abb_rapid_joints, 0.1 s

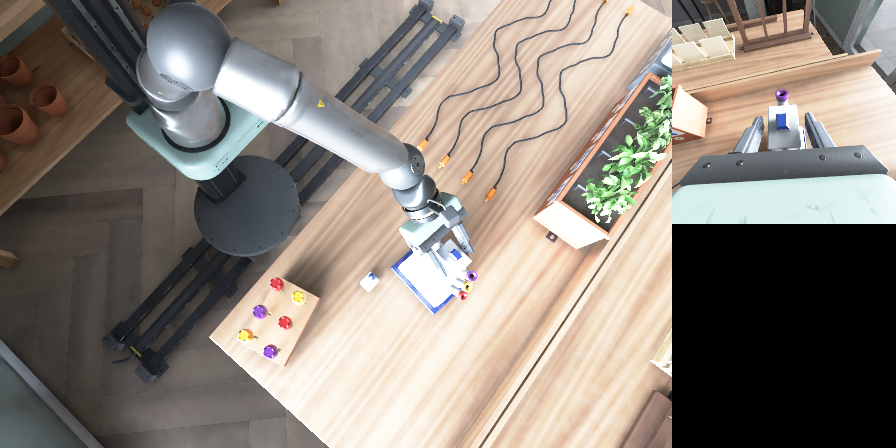R joints 10 32 29 106 -103 29 109, 698 85 238, 76 -12 -63, -16 -99 -1, 59. Torso joints 540. Base. Camera 632 -172 1038, -18 20 -96, 77 64 -1
MoveAbsJ [9.9,31.9,29.3,105.6,-102.9,29.1,108.7], vmax, fine, tool0;
g_MoveTo 58.7;
Set_torso [540.0];
Set_base [0.0,0.0,0.0];

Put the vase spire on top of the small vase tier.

MoveAbsJ [10.5,28.4,29.8,106.6,-97.8,28.3,104.5], vmax, fine, tool0;
Set_base [0.0,0.2,0.0];
